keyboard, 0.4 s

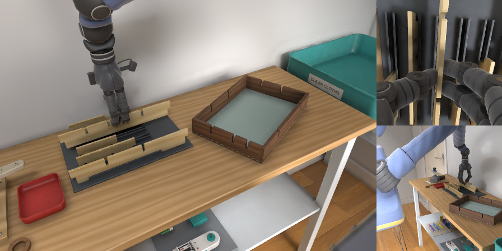R -228 488 690, 1 100 -3, 48 -3 -88, 0, tips 0 -11 176, 15 11 178, -15 11 178. Base. Camera 1425, -2 61 79, 100 4 0

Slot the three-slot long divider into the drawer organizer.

> d57 r47 w9 e16 B 0 0 -0.1
